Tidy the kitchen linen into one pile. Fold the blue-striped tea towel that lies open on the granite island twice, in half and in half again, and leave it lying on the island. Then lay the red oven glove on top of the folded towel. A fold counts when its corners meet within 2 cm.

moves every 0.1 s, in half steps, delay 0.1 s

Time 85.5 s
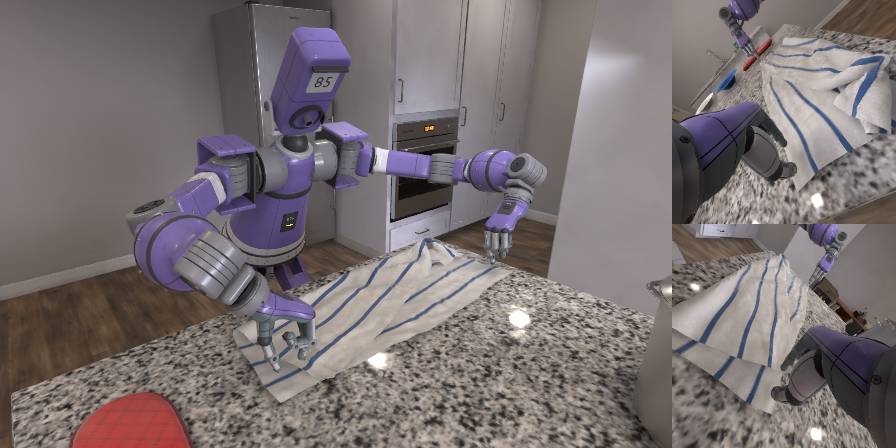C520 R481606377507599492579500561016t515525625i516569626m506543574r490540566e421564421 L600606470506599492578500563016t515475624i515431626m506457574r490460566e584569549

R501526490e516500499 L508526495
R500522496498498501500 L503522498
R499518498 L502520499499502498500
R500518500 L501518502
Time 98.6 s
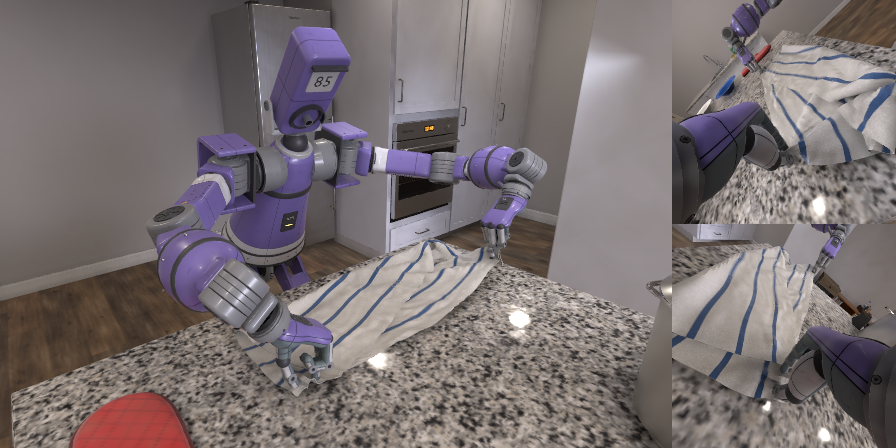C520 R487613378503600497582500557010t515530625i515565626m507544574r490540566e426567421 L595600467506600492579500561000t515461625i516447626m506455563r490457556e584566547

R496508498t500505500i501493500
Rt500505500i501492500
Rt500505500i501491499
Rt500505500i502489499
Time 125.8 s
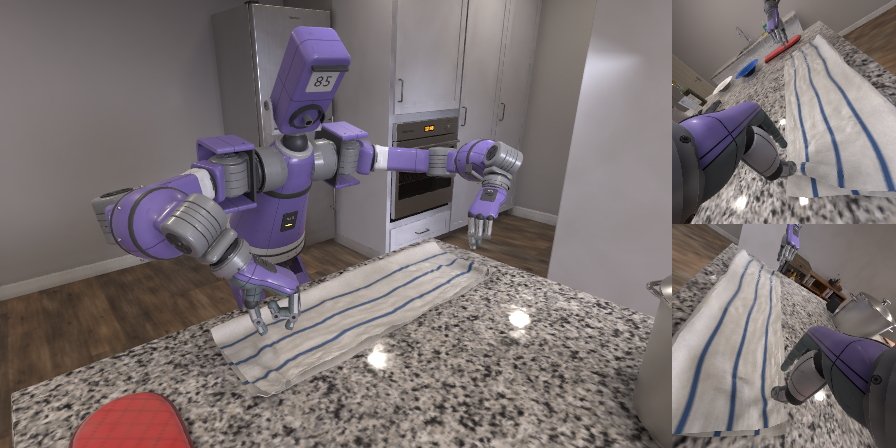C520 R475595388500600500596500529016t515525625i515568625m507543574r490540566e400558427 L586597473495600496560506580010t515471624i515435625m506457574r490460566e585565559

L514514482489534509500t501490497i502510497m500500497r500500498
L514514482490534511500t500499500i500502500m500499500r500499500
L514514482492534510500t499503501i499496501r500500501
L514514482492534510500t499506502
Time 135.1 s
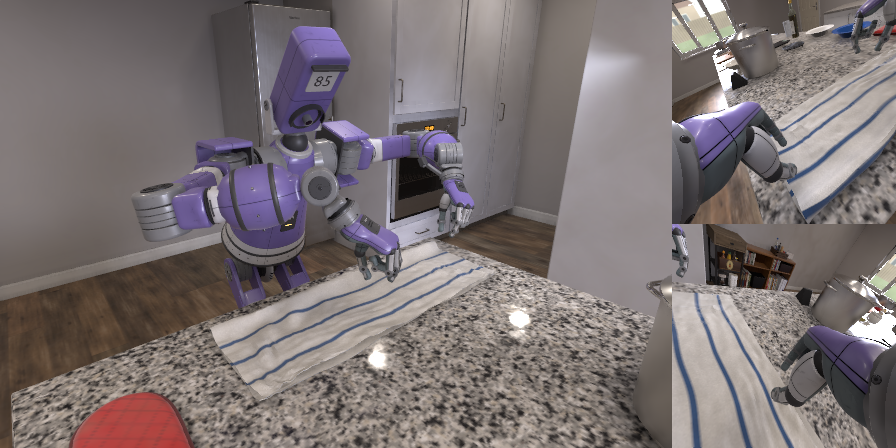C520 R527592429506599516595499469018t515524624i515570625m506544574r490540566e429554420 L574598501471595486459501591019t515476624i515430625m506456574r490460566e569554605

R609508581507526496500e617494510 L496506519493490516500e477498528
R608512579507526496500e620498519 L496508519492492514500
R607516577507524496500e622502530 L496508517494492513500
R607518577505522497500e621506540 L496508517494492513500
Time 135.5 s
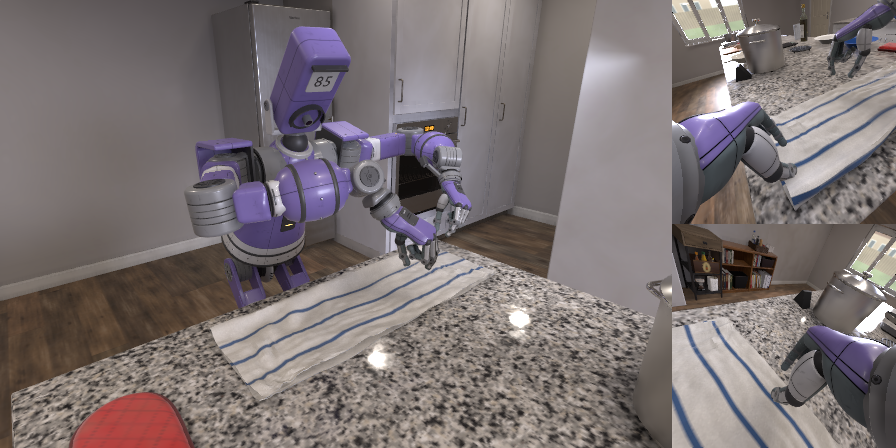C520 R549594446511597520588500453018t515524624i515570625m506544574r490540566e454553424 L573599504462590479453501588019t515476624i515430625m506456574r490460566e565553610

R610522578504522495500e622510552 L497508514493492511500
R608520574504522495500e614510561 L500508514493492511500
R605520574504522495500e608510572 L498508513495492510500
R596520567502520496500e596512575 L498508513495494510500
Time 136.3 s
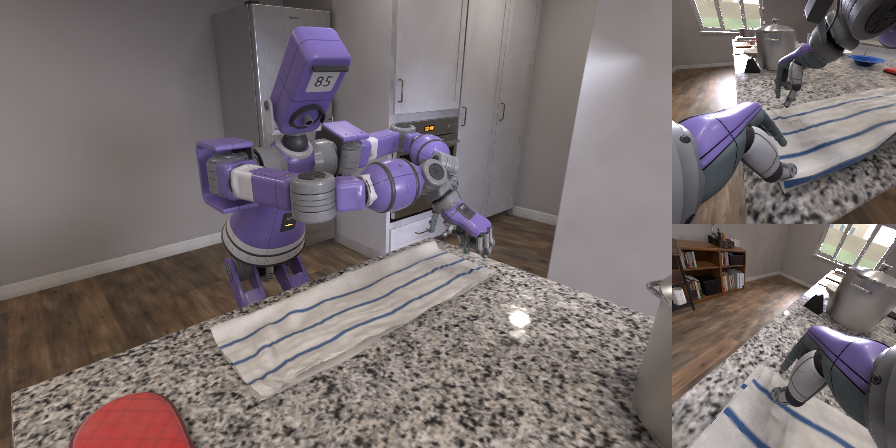C520 R587601473519596521573501431018t515524624i515570625m506544574r490540566e491557448 L571601509452582469445500583019t515476624i515430625m506456574r490460566e560552615

R507502503499502498500 L500500500
hold
hold
hold
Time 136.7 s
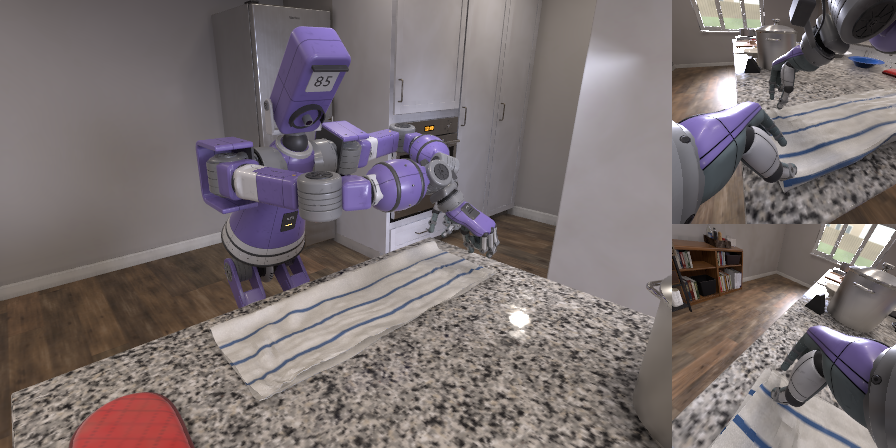C520 R589601474520596521572500430018t515524624i515570625m506544574r490540566e492557449 L571601509452582468445500583019t515476624i515430625m506456574r490460566e560551615

hold
R502510503502502499500 L497512499500498500500
R505522508 L493522497
R507532512502504499500 L492532495500498500500
R506534510502504499500 L495534496
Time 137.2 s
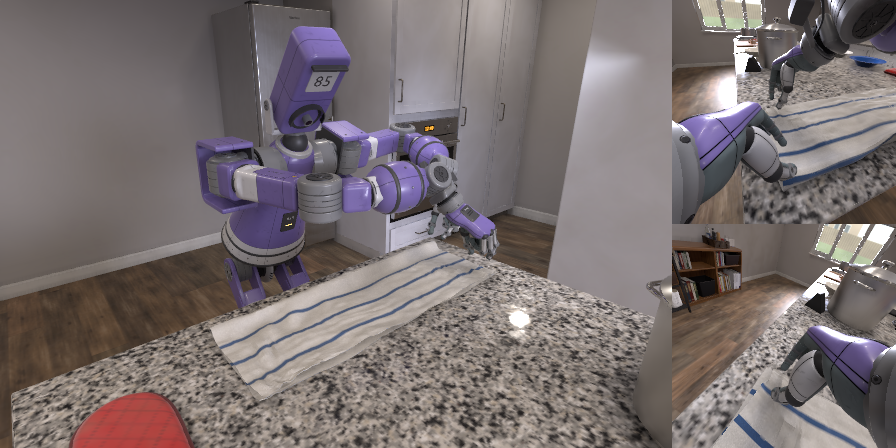C520 R590604475521595521571500430018t515524624i515570625m506544574r490540566e493560450 L571604509453582468444500583019t515476624i515430625m506456574r490460566e560551615

R504530507502504499500 L496530498500498500500
R502526503 L497526499
R501522502 L497522499
R500522500 L500522500
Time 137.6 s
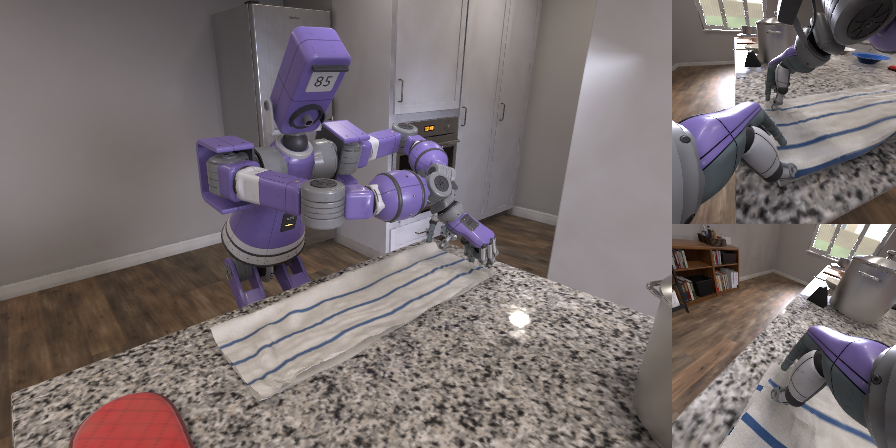C520 R590610476522595522569500428018t515524624i515570625m506544574r490540566e493563452 L570610508453582467443500582019t515476624i515430625m506456574r490460566e562552614

R500520500e500504500 L501520502
R500520500 L501518502
L500510500
Ri499501500
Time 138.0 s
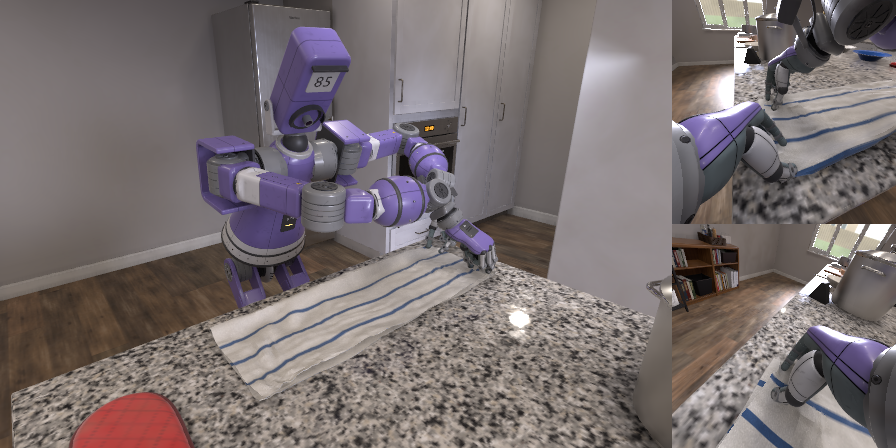C520 R590613476522595521570500428018t515524624i515570625m506544574r490540566e493564452 L570613508453582467443500582018t516476624i515430625m506456574r490460566e562552613

Rt500499500 Lt499501500
Lt498501500
Rt500502500i500498500 L499506498t498498500i499501500
R500508500t500504500i500495500 Lt499496500i500504500
R498508501 L501506497
Rt500504500i500495500 L502506496t499495500i500504500
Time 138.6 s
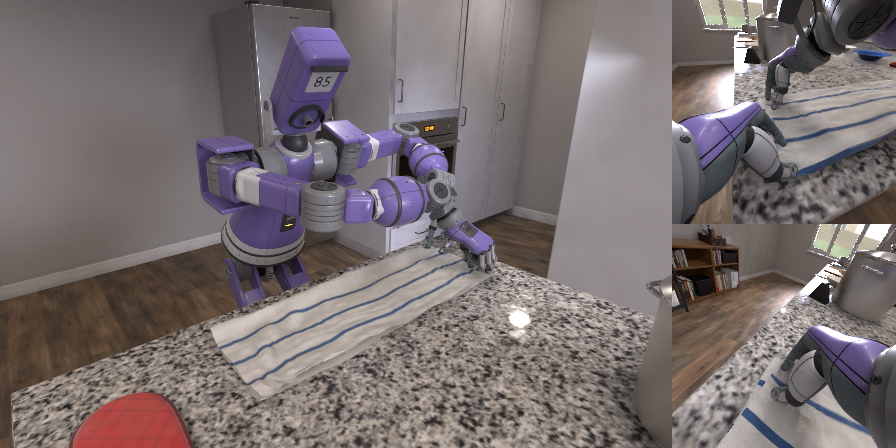C520 R590613476522595522570500428016t515525624i515568625m506544574r490540566e493564452 L570613508453582467443500582017t517475624i515431625m507456574r490460566e562552613

R498508501t500504500i500495500 L502506496t498495500i499505500
R499508503t500504500i500495500 Li500504500
R499508503t499505500i500494500 L501506497t498495500i500505500
R498508504t499505500i500494500 L501506497t498495500i500506500
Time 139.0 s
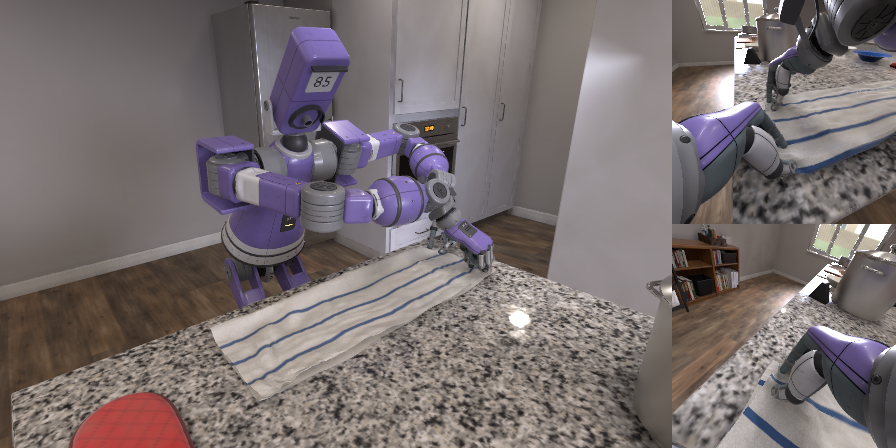C520 R590613477522595522570500428010t516528624i515562626m506544574r490540566e493564452 L571613508453582467443501582011t517471625i515434626m507456574r490460566e563553613

Rt500505500i501494500 L502506496t498494500i500506500
R498510501t500505500i501494500 Lt498494500i500507500
R498510501t500506500i501494500 L502508499t498494499i501508499
Rt499506499i500493499 L502508499t498493499i501508499
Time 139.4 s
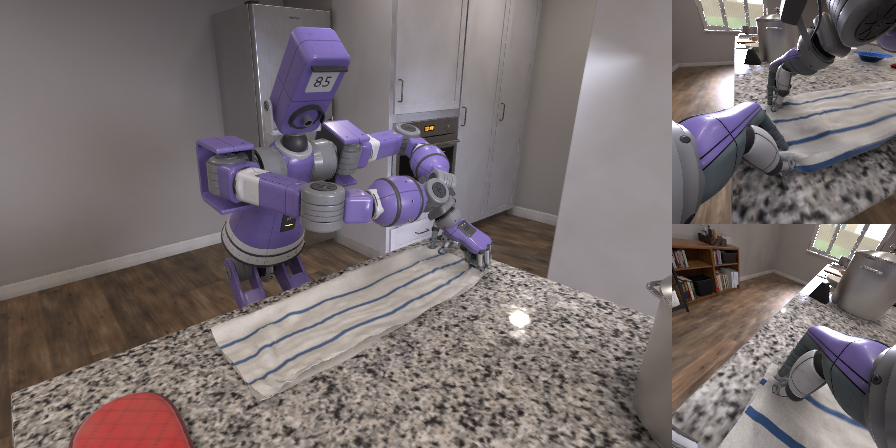C520 R590613477522595522570500428003t516532625i516556626m506544574r490540566e493564451 L571613507453582467443501582004t516466625i515439627m507456574r490460566e563553612

R499510503t499507499i501493498 L502508499i501509499
Rt499505499 Lt499495500
Rt500510497i502491497m500500499r500500498 Li501504499
Rt500516495i502486495m501500497r500500497 Lt499491497i502511496
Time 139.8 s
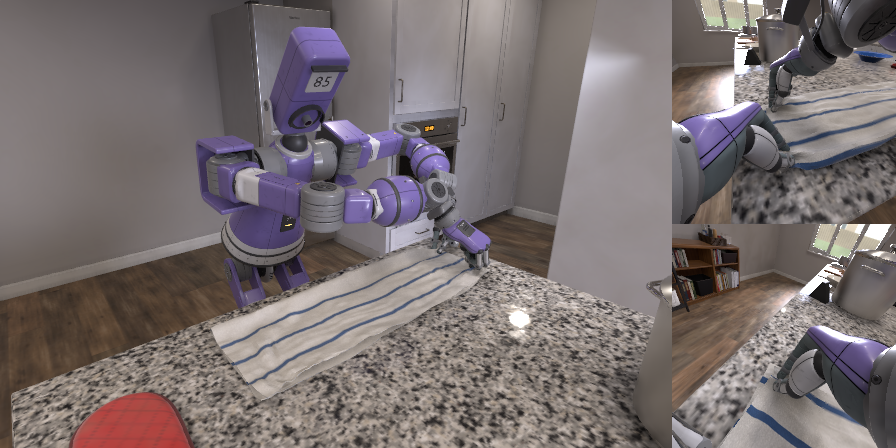C520 R589613478522595522570500428000t516535625i517551625m506544574r490540566e493564451 L571613507453582467443501582000t516463625i516442627m506456574r490460566e563553612

R502508499t501517494i503484494 L500506500t500485495i503518494m500500497r500500497
R500500500t501518493i503484493m500500497r500500497 L499498498t500481493i504522492
R500490500t500520493i503483493m500500497r500500497 L500488500m500500497r500500497
R500478500m500500497 L500478500m500500497r500500497
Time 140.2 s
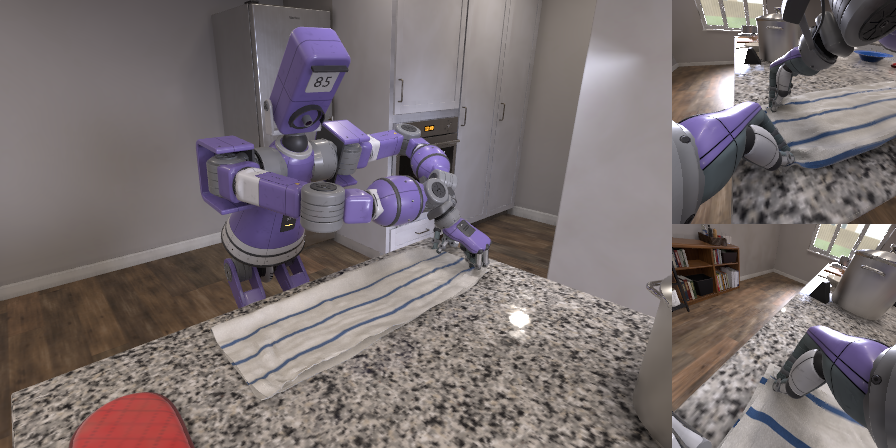C520 R589613478522595522570501428000t516535625i517550625m506544570r490540562e493564451 L571613506453582467443500582000t517461625i516446626m506456571r490460563e563553612

R499470498m500500497r500500497 L500470500t499487495i502514495m500500497
R496464498t500521493m500500497 L498464497t499491497i502510497m500500497r500500497
R496458498m500500497r500501497 L495458496m500500497r500499497
R494454499m500500497e496470493 L494454494m500500497
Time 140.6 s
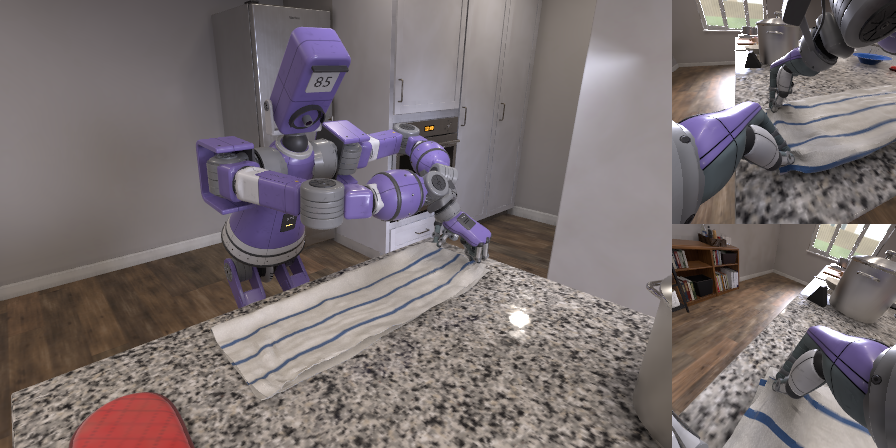C520 R589606478522595522569500428000t517534625i518549625m506544566r490540559e493560450 L571607506453582467443500582000t517461625i516446626m507456568r490460560e562552613

R493454497i502483492m500500497r500501498 L495454496m500500497r500499498
R493460497m500501498r500501498 L495460496r500499499
R495470496r500501499 L496470498
R498482497r500502499 L499482498
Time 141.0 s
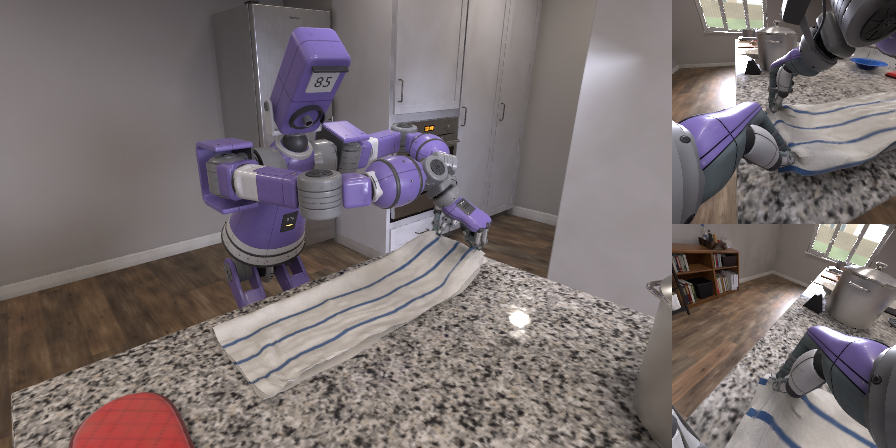C520 R587598477522595522569500428000t516536625i518550625m506545563r490542556e492555449 L570598505453582467443500582000t517461625i517447626m507456564r490458557e562551614

hold
L500500500
R501502502
hold
hold
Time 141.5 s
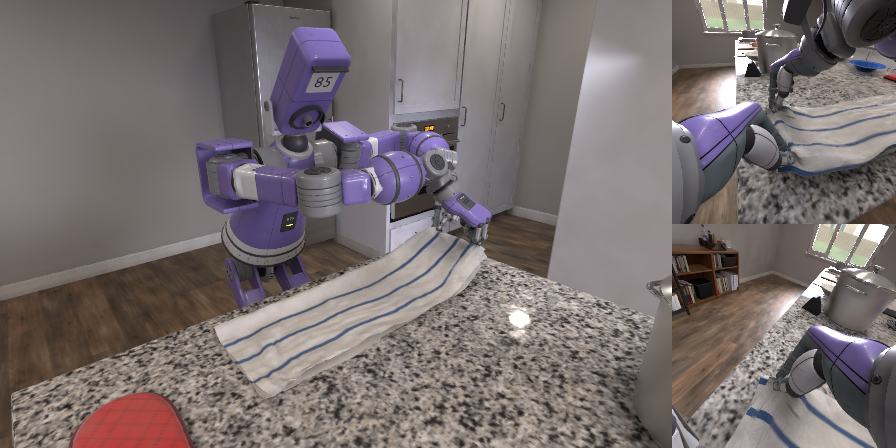C520 R587596477522595522570500428000t516536625i518550625m506545563r490544556e492555449 L570596505453582467443500582000t517461625i517447626m507456564r490458557e562551614

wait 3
R500486500501500497500 L499486498502500499500
R499470498502500496500 L499470498503500498500
R499448498504500495500e491466494 L497448499504500495500
R499432498507502493500e489448493 L497430499505500492500
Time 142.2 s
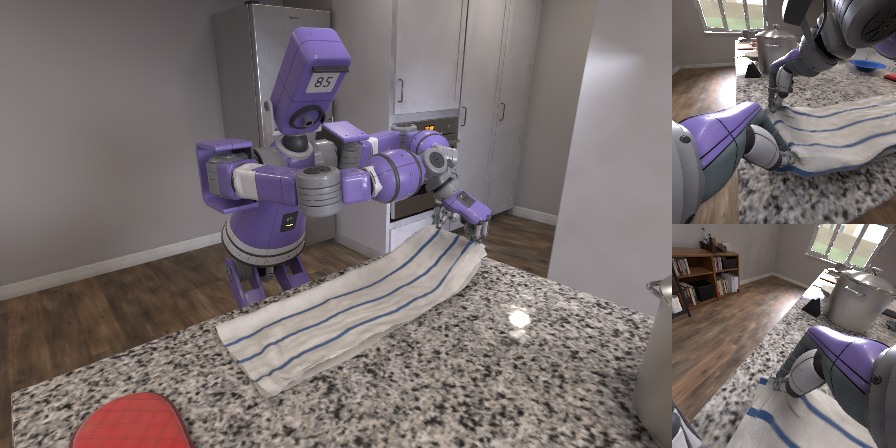C520 R587592477524595522570500428000t516536625i518550625m506545563r490544556e491552448 L570593505454583469443499582000t517461625i517447626m507456564r490458557e562551613

R499414498508502490500e487432494 L496412498505500490500
R499410498510502489500 L496406498508500490500t499489496i502512496r500499499
R499402498510500489500 L496400498508500490500t499487495i502514495m500499499
R499406498511500491500e480430503 L496404498508500490500t499485495i502515495
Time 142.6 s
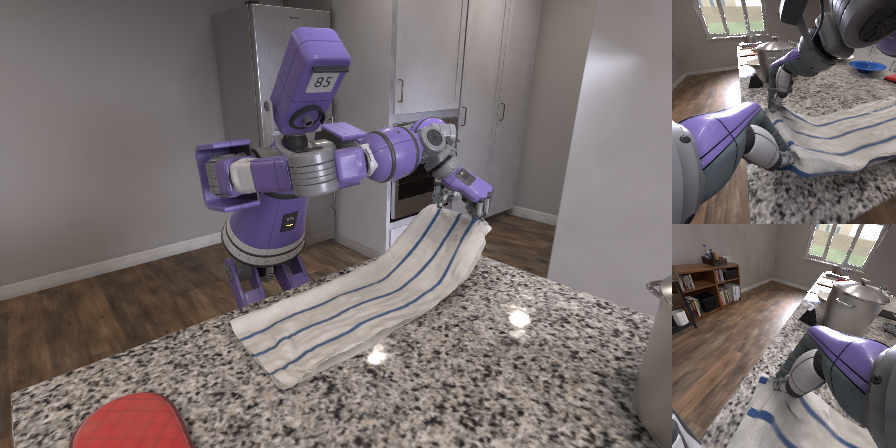C520 R587575477530591528569499427000t516536625i518550625m506545563r490544556e488541447 L570575505460587472443500582000t517462625i517447626m507456564r490457557e565552610

R499404498511502491500e475412509 L498402497507500489500t500483494i503516494r500500499
R499402498510502489500e477420512 L496402498507502489500t500482493i503518493
R497408499510500489500e480444510 L496406498508502490500t499480493i502518493
R498404497510500489500e479448511 L495404496510500489500t498479492i499518492m500500499e550482414
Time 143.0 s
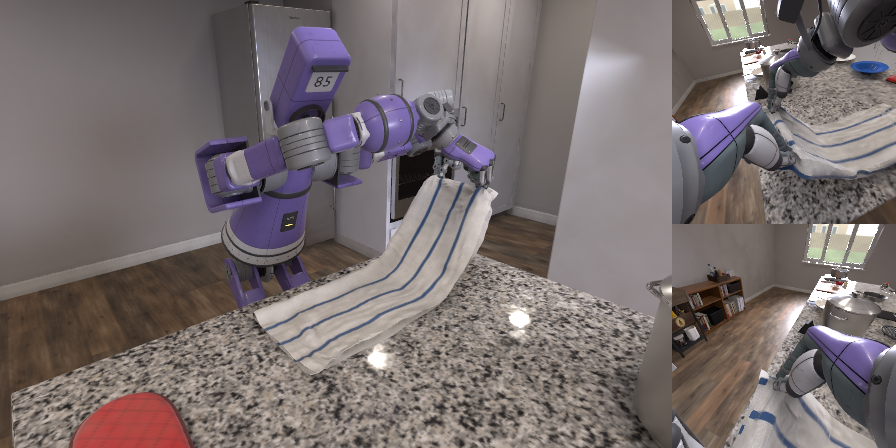C520 R587555477537587534568500427000t516536625i518550625m506545563r490544556e483526449 L569555505467592477443500582000t519463625i521449626m507455563r490457556e575552597

R498406497510502489500e487458513 L495406496510500489500
R499404498510502489500e487458517 L496402498509500488500t499479493
R500406500510500489500e488458522 L496404498507500489500t499484495i500515494
R500404500510500489500e490462522 L496404498508500490500t500483494i501517493e510436421
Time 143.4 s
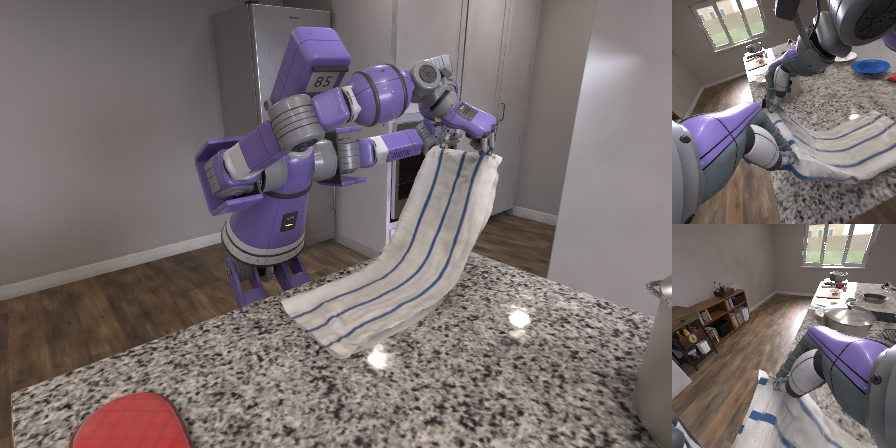C520 R587535477543581539567500426000t516536625i518550625m506545563r490544556e480517453 L569535504475595482443500582000t517461625i518447626m507455562r490457556e581544579

R497414499508502490500e497474521 L496412498508500490500t500482494i502519493e499428446
R497420499506502491500e500478519 L496420498508500490500t501484494i503518493e488426462
R500442500506500494500e502486518 L497442499505500492500t499489496i500513495e489446474
R501460502504500495500 L499460498503500493500t499489497i499512496m500500501
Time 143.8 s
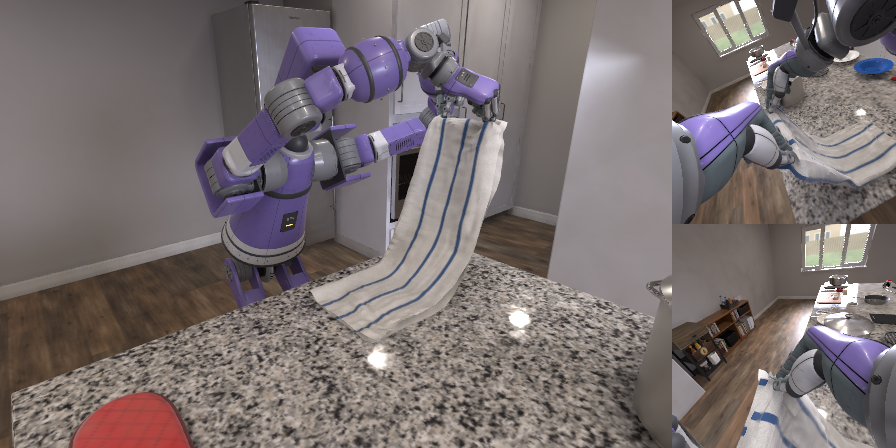C520 R587517477549576543567500426000t516536625i518550625m506545563r490544556e480512457 L568517504481597488443499582000t516461625i518446626m507455562r490457556e580530570

R501482502 L500480500r500500501
R500492500
Lm500500501
hold
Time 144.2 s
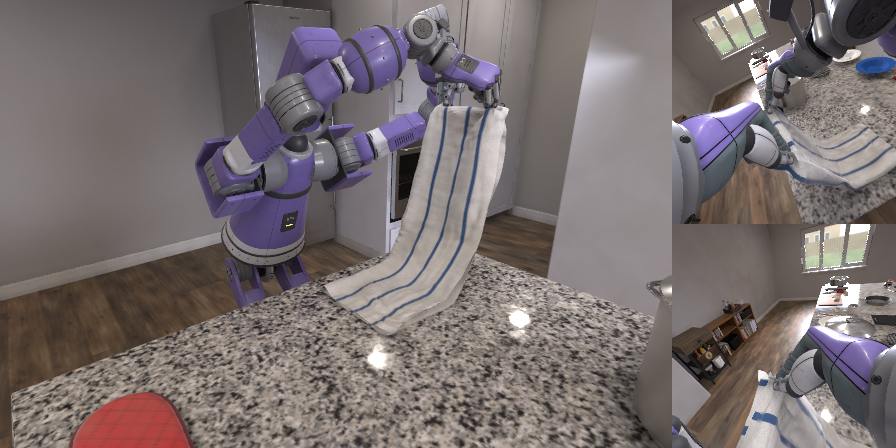C520 R587514477550575544567500426000t516536625i518550625m506545563r490544556e480511458 L568514504483598488443500582000t515460626i516446626m507455563r490457557e579528568

hold
hold
hold
hold
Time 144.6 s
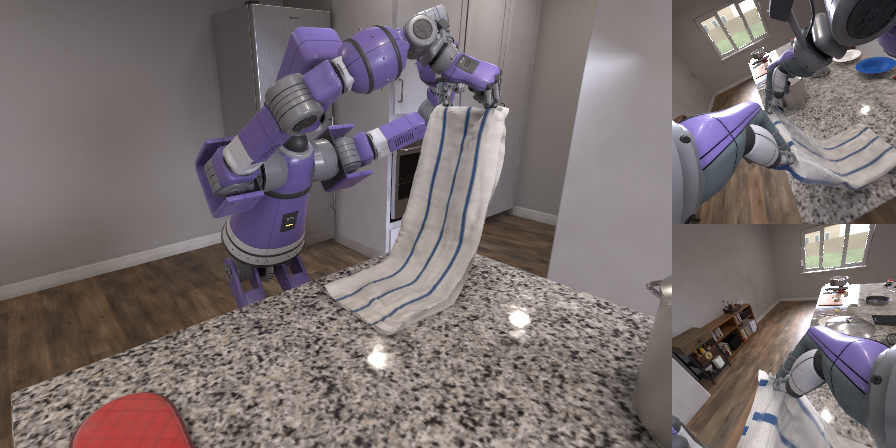C520 R587514477550575544567500426000t516536625i518550625m506545563r490544556e480511458 L568514504483598488443500582000t515460626i516446626m507455564r490457557e579528568

hold
hold
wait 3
R497514495502500499500 L497514495502500499500
R491530489 L491530489502500496500
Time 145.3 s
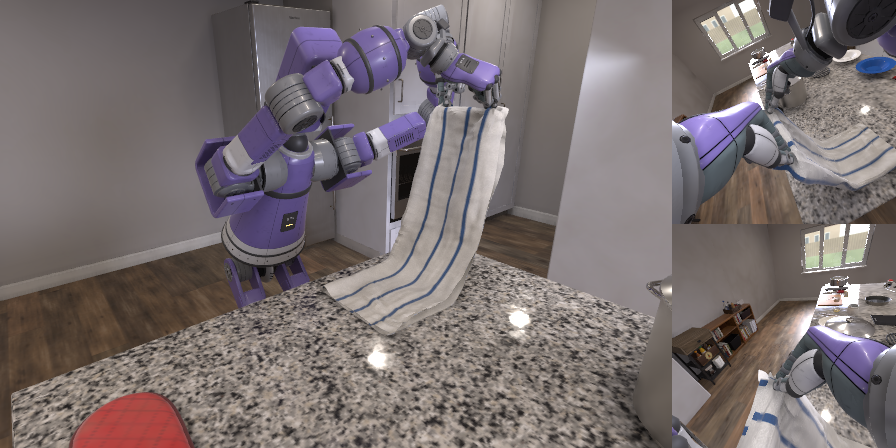C520 R587515477550574545567500426000t516536625i518550625m506545563r490544556e479512457 L568514504483598489443500582000t515460626i516446626m507455564r490457557e579529568

R485556479503502498500 L481556481504500495500
R479574473 L472572475505500492500
R472592466504500495500e455536431 L464590468506500491500
R465600463504500495500 L459598464508500490500
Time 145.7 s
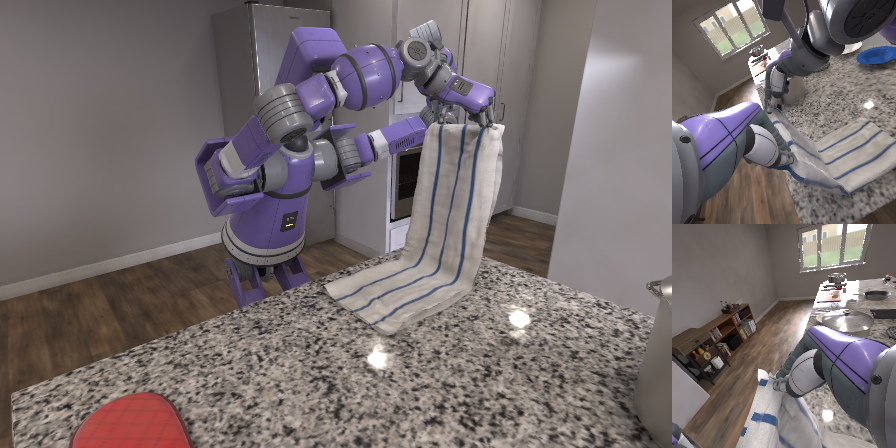C520 R583529472552572545566500425000t516536625i518550625m506545563r490544556e473517445 L563529499489599492443500582000t515460625i516446626m507455564r490457557e581534569

R457600458505502497500 L454596460509500488500t501488496i502514495
R454596456505502497500 L448592457510500486500t501486495i503516494m500500499e507506470
R446592451506500494500 L441588454510500486500t501485495i503517494r500500499
R441586450506500494500e428552446 L436584450510500486500t501484494i503519493e499486434
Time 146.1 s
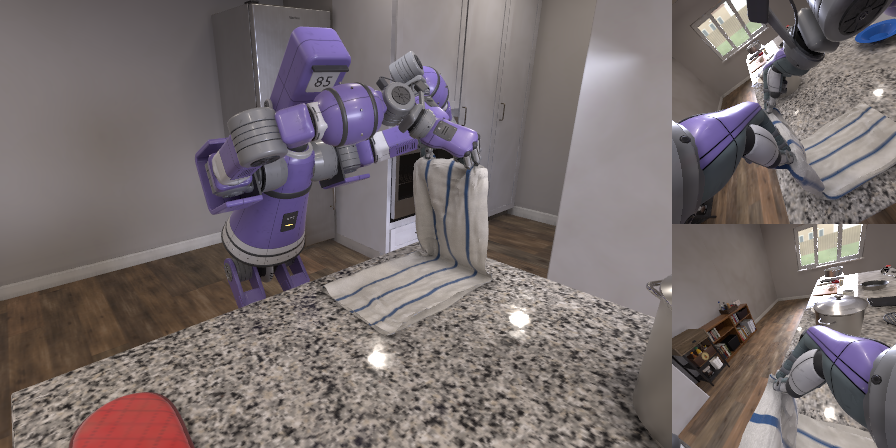C520 R574548463555569548566500424000t516536625i518550625m506545563r490544556e461528432 L553548491498600499442500582000t516460625i518445627m507455563r490457557e582536562

R438582449506500494500e424554453 L435580449511500484500t500482493i501521492e493474420
R438576449506500494500e424556460 L433576450513500483500i499521491e483460412
R437578448507500493500e420562465 L432576451514500482500i495518492e471456396
R437576448507500493500e419562472 L432572448514500482500i499519492e460454391
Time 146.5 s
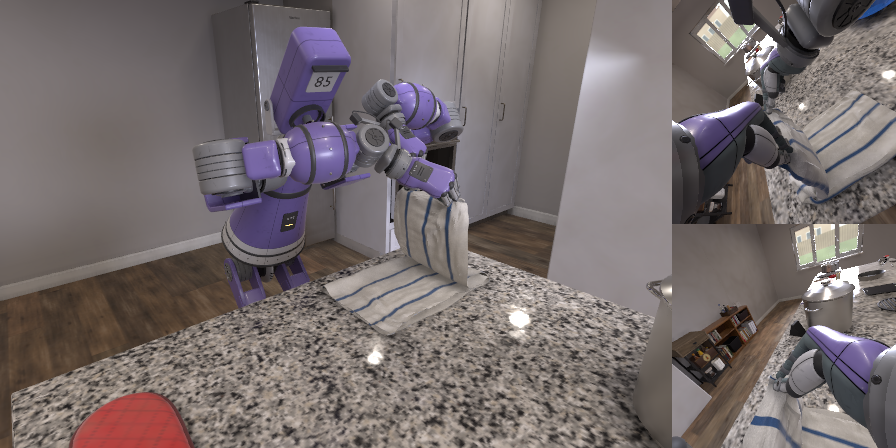C520 R561565454558564551565500424000t516535625i518550625m506545563r490544556e445539424 L540565481510599508442500582000t510457624i519447626m507455563r490457556e579529544

R439572448506500491500e421560479 L435570449513500480500e451460387
R439570448506500491500 L436570450513500480500e434462383
R441570450507500493500 L437568452513500480500e423466388
R443568450507500493500 L439566451513500480500e417480389
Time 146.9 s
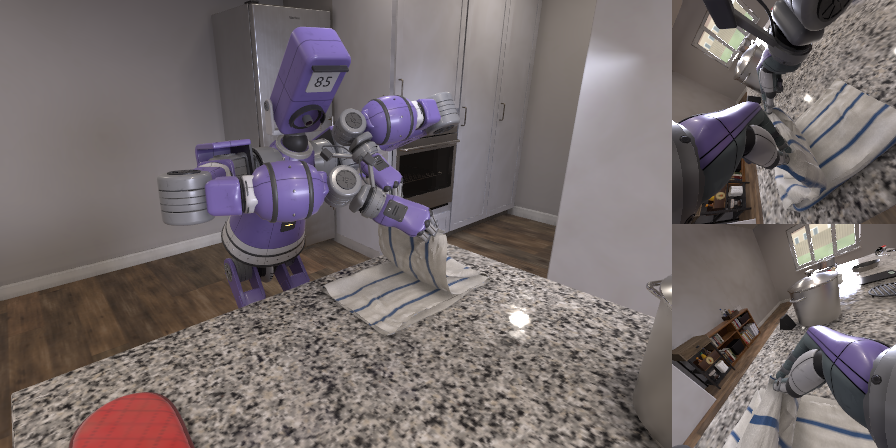C520 R548579444562557554566500425000t516535625i518550625m506545563r490544556e429551421 L528579471524596517443499582000t510457624i518447626m507455563r490457556e567522521

R449564456506500491500 L446562456513500480500
R454558460506500491500 L451558460512500481500
R459554464507500493500 L454554465511500484500e435538418
R459554464506500494500 L454554465511500484500e434546424
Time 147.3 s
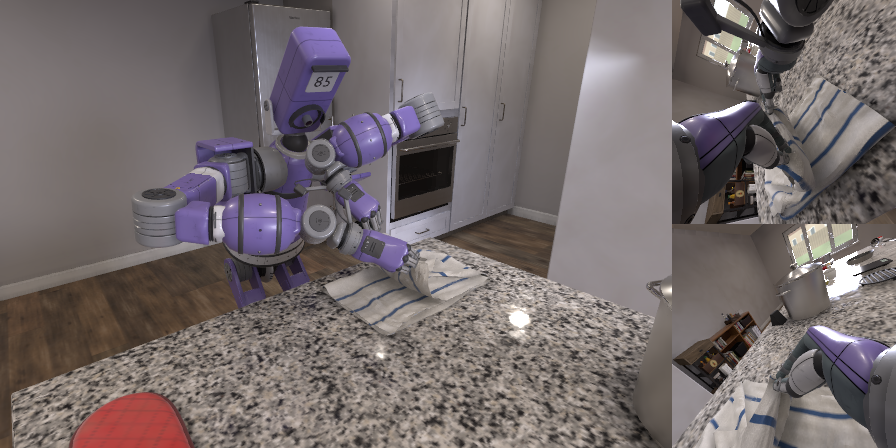C520 R538591436565551557566500425000t516535625i518550625m506545563r490544556e417559422 L518591463537589526443500582000t509457624i518447626m507455563r490457556e551525501

R460554466506500494500 L457552465511500484500e439558432
R460552466505500492500 L457552465511500484500e443570439
R467542473504500495500 L464544473507500489500e457572454
R475534478 L472534477505500492500e467552469
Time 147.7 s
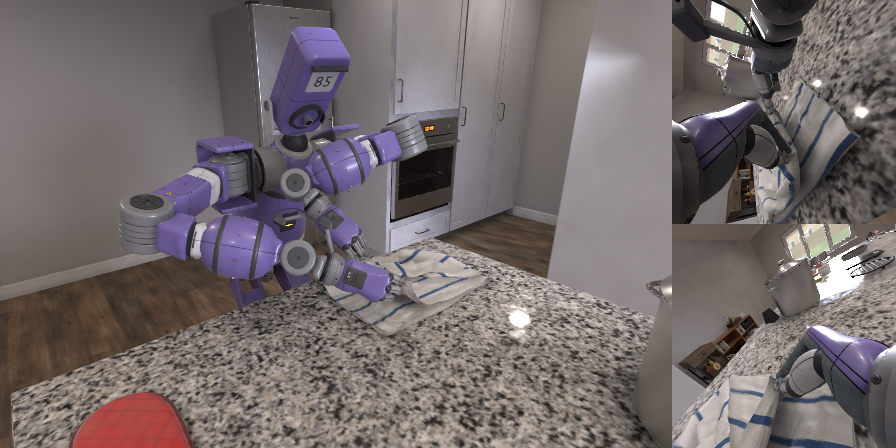C520 R530601430567546558566500425000t516535625i518550625m506545563r490544556e410561423 L510601457546583532443500582000t510457624i518447626m507455563r490457556e540538489

R478526480 L478526480
R479526482 L478524480e476528484
R477526482 L477526482e476534484
R481526484 L479524482
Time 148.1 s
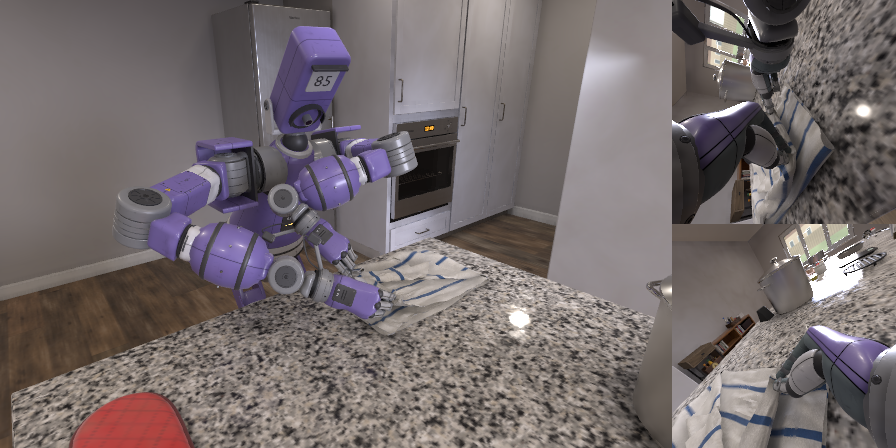C520 R526607426567546558566500425000t516535625i518550625m506545563r490544556e409558423 L505607453547582533443500582000t510457624i518447626m507455563r490457556e535545486

R484522486 L484522486
R489518490 L488518489
R492510495 L494510494e492516495
hold
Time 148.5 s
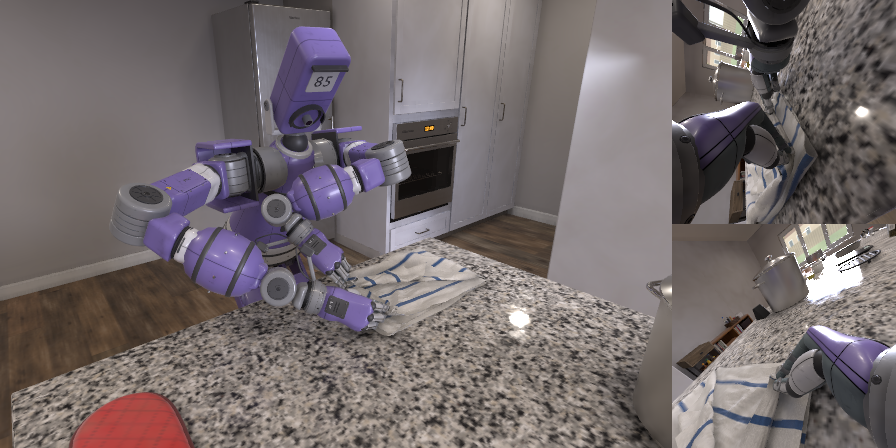C520 R523611424567546558566500425000t516535625i518550625m506545563r490544556e409557423 L502610451547582533443500582000t510457624i518447626m507455563r490457556e532548484

hold
Lt506489496i501515494
Lt506493498i500511496
R498500497 L496500498r500500501
R497500495 L495500496m500500501
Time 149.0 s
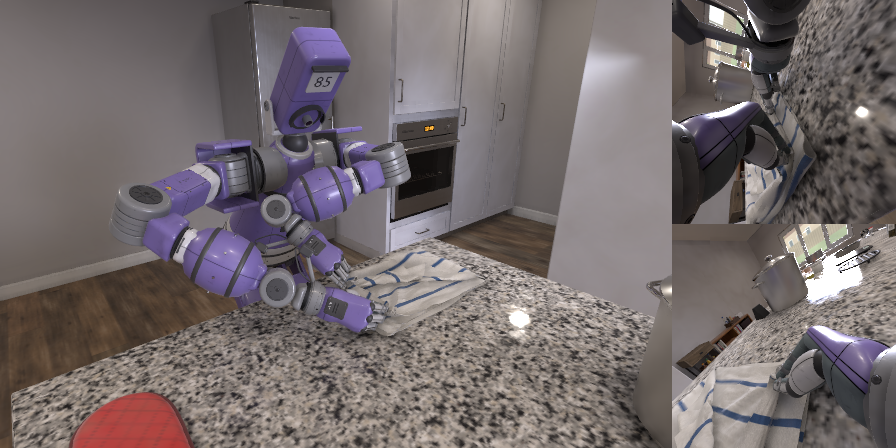C520 R523611424567546558566500425000t516535625i518550625m506545563r490544556e409557423 L502610451547582533443500582000t508458624i516447626m507455563r490457556e532549484

R494500494 L492500495
R494500494i502483492 L492500495
R496500493t500514496i501490496m500499502r500499502 L493500497t507498499i501505498m500501503r500501502
R499500494t499501498i498505499m500500506r500499505 L494500499t507508501i500495500m500500506r500501505
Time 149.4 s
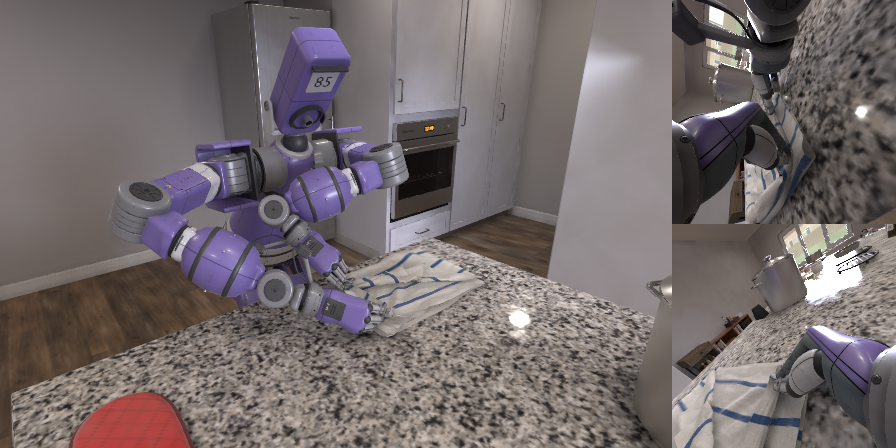C520 R522610423567546558566500425000t516535625i518550625m506545563r490543556e409555423 L501610450547582533443500582000t508458624i516447626m507455565r490457557e530549483

R501500494t499493499i497515500m500499510r500497507 L494498501t507514501i499487500m500499507r500501505
R499498494t499490500i497516500m500499509r500499506 L494498501t504514500i498487499m500500506r500501506
R499498494m500498504r500499505 L496498500t501509500m500501504r500501505
R500498496t500496500i500505500m500500502r500499504 L496498500m500502503r500501504
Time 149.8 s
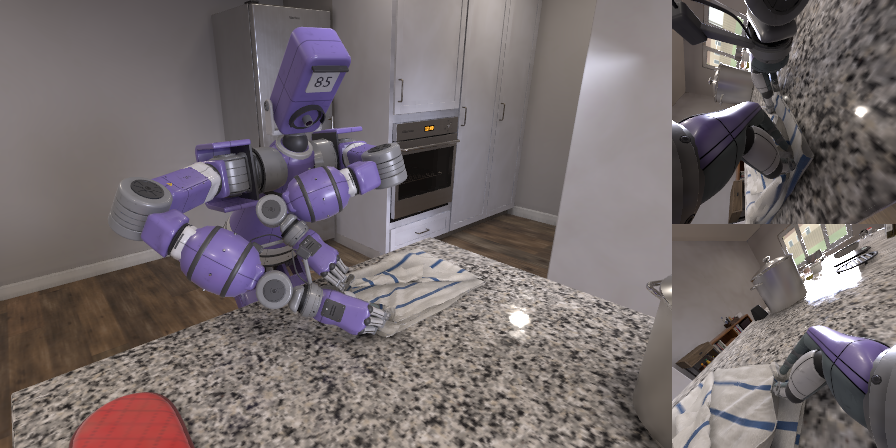C520 R522610421567546558566500425012t515528625i515566625m506543574r490541564e409554423 L500610450547582533443500582012t515472624i515434625m507456573r490459564e529549483

R500500496i500501500 L496498500i500499500m500501501
R499496494 L494496499m500500501
R496488493496500505500 L493490497496500505500
R493480493490500511500 L492480495493502511500
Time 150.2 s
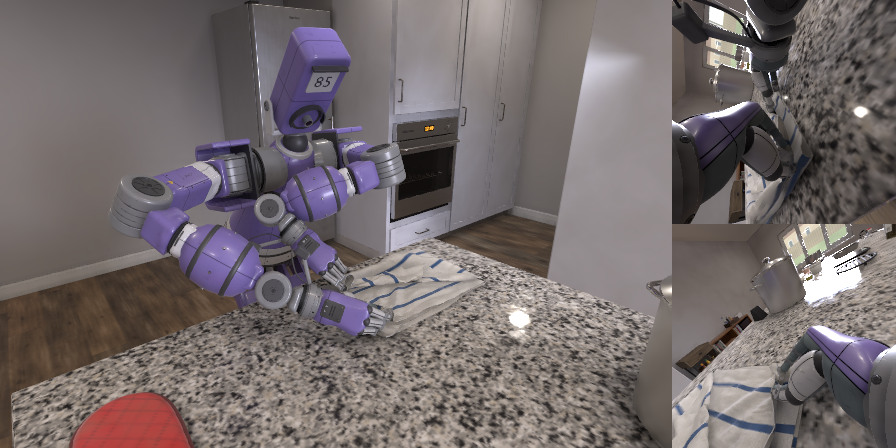C520 R521609420566547558566500425013t515527624i515567625m507544574r490540566e410552423 L498609450546583532443500582014t515474624i515433625m507456574r490460566e529549483

R490466492483500518500 L491468494489502516500e522478510
R486460490479500523500 L490460492487504520500
R486462490482498521500e513422513 L494464494488504519500
R490472492484498517500e510442513 L500474496491504515500
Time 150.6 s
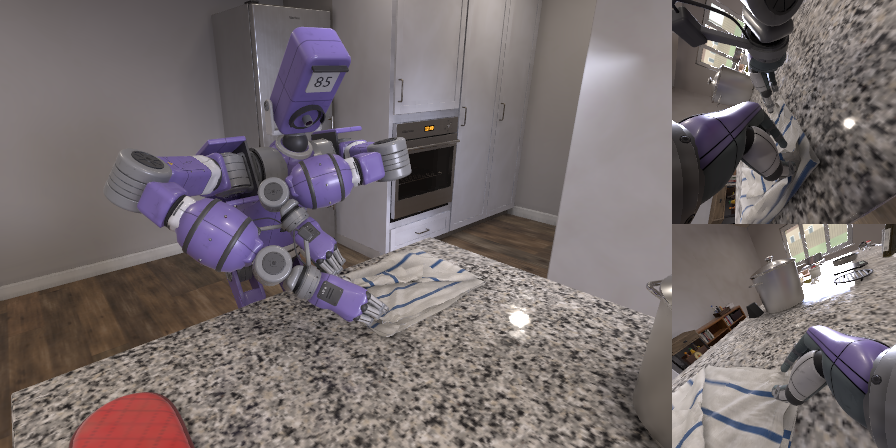C520 R518603418559563551566499425013t515527624i515567625m507544574r490540566e411537425 L496602448536590524445500583014t515474624i515433625m507456574r490460566e534545485

R496486493490498511500e504472507 L502480496491504512500
Re504490502 L502480496493504511500
R499498498498500501500 L502484499495502508500
hold
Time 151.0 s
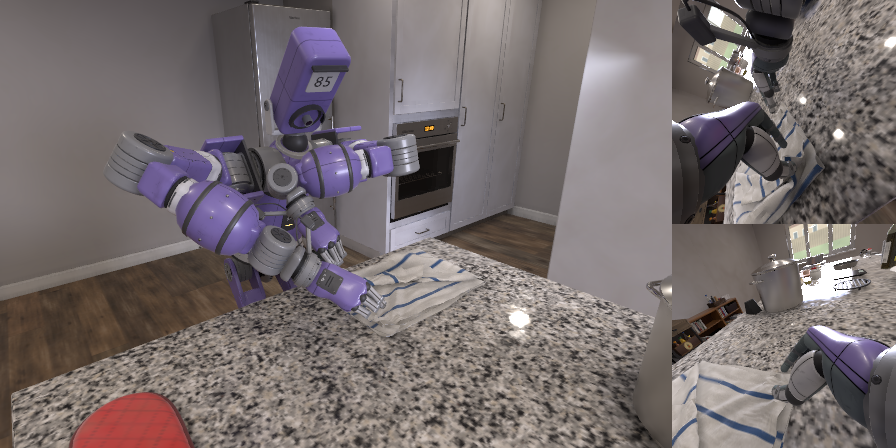C520 R518601417555568549567499425013t515527624i515567625m507544574r490540566e411534426 L496599448529594519447500585014t515474624i515433625m507456574r490460566e539543488

R500498500
hold
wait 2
R501498497500494500500 L507498503499502503500
R500494493497490502500e506500499 L515494505498504504500
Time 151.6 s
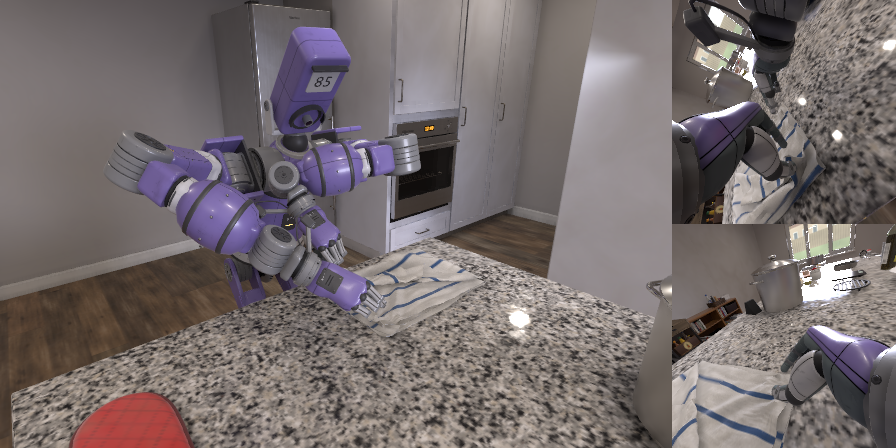C520 R518601417555568549567499426013t515527624i515567625m507544574r490540566e412533426 L496598448529594518447500585014t515474624i515433625m507456574r490460566e540543488

R500492488493482504500 L524488509497506507500
R498488482493476507500 L533482512497506507500e544480529
R499486479491468508500 L541480517495508508500e555476539
R500484477488466507500 L544480517495510508500e557484542
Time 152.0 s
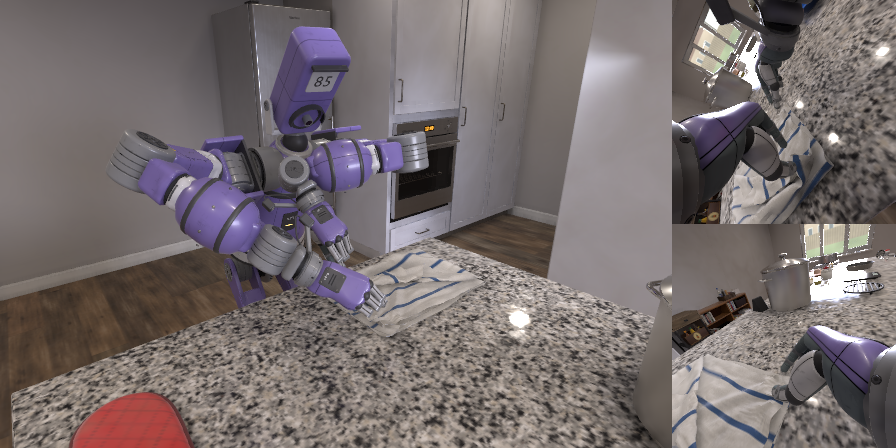C520 R517599414546572553577499436013t515527624i515567625m507544574r490540566e415532426 L502596449525596515451499587014t515474624i515433625m507456574r490460566e548540494

R500484477488466507500e529502494 L546478516495510510500e565492547
R500482477488466507500e528508492 L546478516495510510500
R499484479488466507500e530512491 L547480518495510510500
R500484481486468508500e528514492 L549482519496512509500
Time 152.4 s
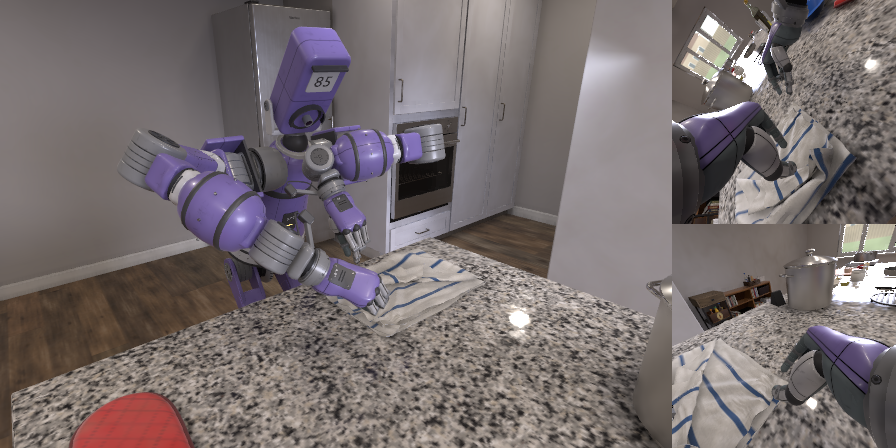C520 R516596410528578556590498457013t515527624i515567625m507544574r490540566e420533425 L511591453519598509457500590014t515474624i515433625m507456574r490460566e561539504

R499488487481470507500e523508495 L557486516498514508500
R497490495477472505500e515502498 L565490514498516508500
R496490500475474501500e506494501 L571494512498518508500
R494492506473476502500e498496501 L574498513498518508500
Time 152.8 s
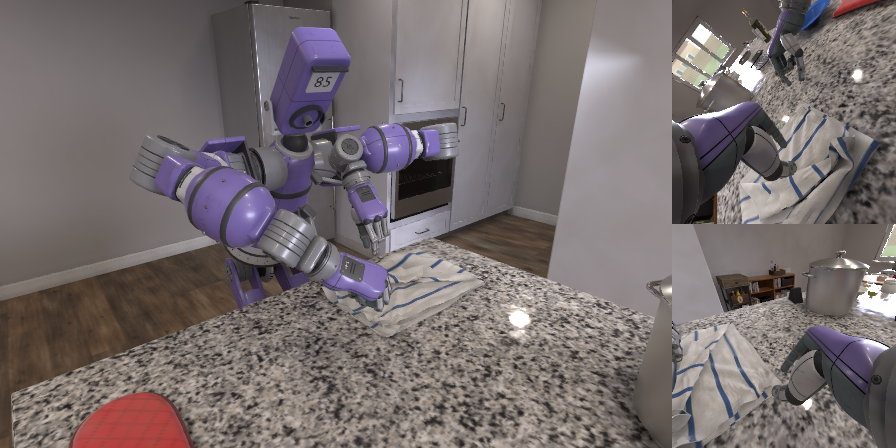C520 R515593407513586548597498477013t515527624i515567625m507544574r490540566e424534424 L523589456514599506467499594014t515474624i515433625m507456574r490460566e574542520

R494494509471476502500e497492502 L574500513498520508500
R494494509471476502500e494496501 L576500512498520508500
R494494509472476501500e494496501 L573500511498520508500
R493494507472476501500e494496501 L573500511498520508500
